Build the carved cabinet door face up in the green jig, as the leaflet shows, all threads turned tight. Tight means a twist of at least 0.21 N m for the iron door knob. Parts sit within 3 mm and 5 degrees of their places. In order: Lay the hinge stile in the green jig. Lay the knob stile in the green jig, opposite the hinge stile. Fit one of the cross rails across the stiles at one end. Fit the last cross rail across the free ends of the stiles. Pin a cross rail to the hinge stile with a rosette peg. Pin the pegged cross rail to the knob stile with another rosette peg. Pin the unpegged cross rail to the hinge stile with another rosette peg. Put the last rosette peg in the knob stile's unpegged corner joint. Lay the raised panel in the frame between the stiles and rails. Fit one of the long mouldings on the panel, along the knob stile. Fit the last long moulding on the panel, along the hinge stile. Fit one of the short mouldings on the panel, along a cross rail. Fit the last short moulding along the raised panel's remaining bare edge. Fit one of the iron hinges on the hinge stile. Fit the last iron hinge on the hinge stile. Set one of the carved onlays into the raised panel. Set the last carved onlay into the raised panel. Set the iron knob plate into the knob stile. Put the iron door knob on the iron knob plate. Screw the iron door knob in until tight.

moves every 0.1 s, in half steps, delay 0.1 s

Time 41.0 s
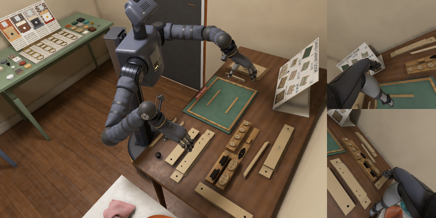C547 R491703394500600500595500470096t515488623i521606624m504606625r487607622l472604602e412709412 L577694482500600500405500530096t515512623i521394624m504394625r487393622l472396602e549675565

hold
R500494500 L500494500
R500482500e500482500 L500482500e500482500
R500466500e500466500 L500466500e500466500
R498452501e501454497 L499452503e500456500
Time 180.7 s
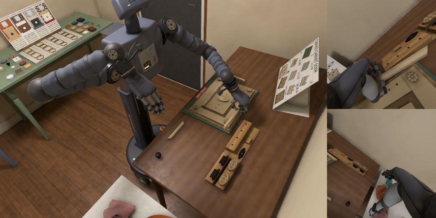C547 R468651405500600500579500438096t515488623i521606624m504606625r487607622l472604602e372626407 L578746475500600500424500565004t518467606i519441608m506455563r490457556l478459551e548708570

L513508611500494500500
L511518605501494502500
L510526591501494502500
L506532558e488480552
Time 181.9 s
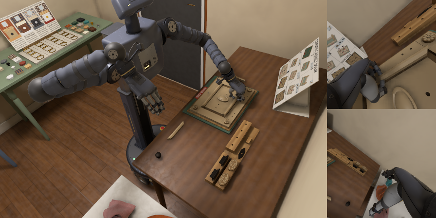C547 R468651405500600500579500438096t515488623i521606624m504606625r487607622l472604602e372626407 L581754500500600500420500561004t518467606i519441608m506455563r490457556l478459551e543702594

L495504504496498500500
L495504504496498500500
L497508503
L498512501
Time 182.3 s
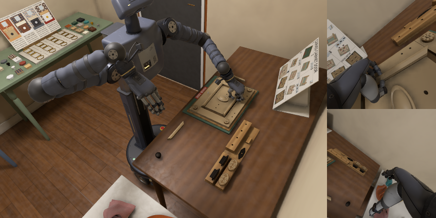C547 R468651405500600500579500438096t515488623i521606624m504606625r487607622l472604602e372626407 L581755501500600497420502560004t518467606i519441608m506455563r490457556l478459551e542702596

L501510497
L505504496
hold
L502504499
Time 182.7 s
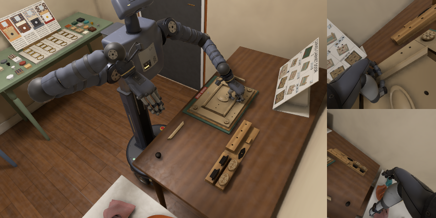C547 R468651405500600500579500438096t515488623i521606624m504606625r487607622l472604602e372626407 L581756500500600497420502560004t518467606i519441608m506455563r490457556l478459551e542703595

hold
hold
Lt501495498i500506497
Lt500499500i500501500
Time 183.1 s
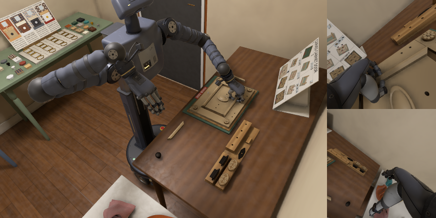C547 R468651405500600500579500438096t515488623i521606624m504606625r487607622l472604602e372626407 L581756500500600497420502560004t518467606i519441608m506455563r490457556l478459551e542703595

Lt500501500i500499500
Lt500503501i500497500
Lt500504500i500496500
Lt500504500i500496500
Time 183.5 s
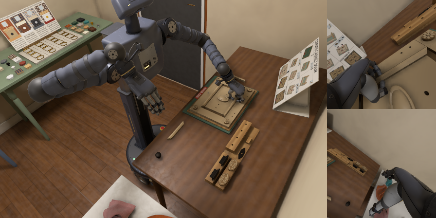C547 R468651405500600500579500438096t515488623i521606624m504606625r487607622l472604602e372626407 L581756500500600497420502560007t518470607i519439608m506455563r490457556l478459551e542703595

L500500500t500504501i500496501
Lt500502500i500497501
hold
Lt500501499
L500492500t500499499
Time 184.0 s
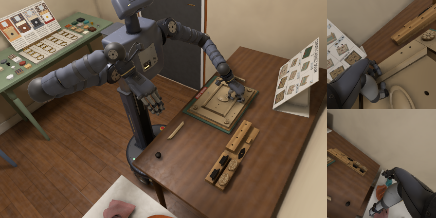C547 R468651405500600500579500438096t515488623i521606624m504606625r487607622l472604602e372626407 L581756500500600497420502560012t518473607i519436608m506455563r490457556l478459551e542703595

L500476500
L486464492t499500500i499498500m500501504r500501502l500501501
L454464477m500502507r500502506l501502505
L425474463m500502508r500501505l500501504
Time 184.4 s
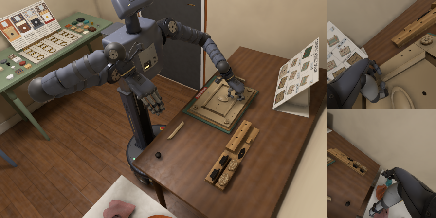C547 R468651405500600500579500438096t515488623i521606624m504606625r487607622l472604602e372626407 L577750498500600497420502560012t518473606i518434608m506457566r490458558l478460553e543702594

L409486454m500500506r500501503
L403496450m500499505r500500502l500500502
L400500449r500500503e486544448
L401502451501502502500
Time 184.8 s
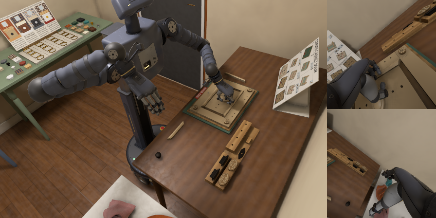C547 R468651405500600500579500438096t515488623i521606624m504606625r487607622l472604602e372626407 L557749488500600497420502560013t518473606i518433608m506457574r490459563l478460557e540711585

L401500451l500500502
L399500452r500500502
L401500451502500499500
L400500449r500501501l501500501e468540418
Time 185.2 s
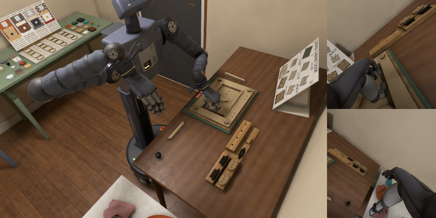C547 R468651405500600500579500438096t515488623i521606624m504606625r487607622l472604602e372626407 L536749478500600497420501560013t518473606i518433608m506456574r490459565l478460559e534721571

L400500449r500501501
L401500451502502499500
L401500451
L401500451503500501500
